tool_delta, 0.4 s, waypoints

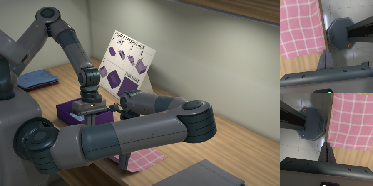R -89 902 1386, -17 98 1, 79 13 60, 2. L -226 901 1566, -5 99 -16, -79 -14 -60, 2. Base. Camera 1754, -1 41 91, 100 3 0

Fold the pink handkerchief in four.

R496459522509500501498 L497541523491500499498 B500500500
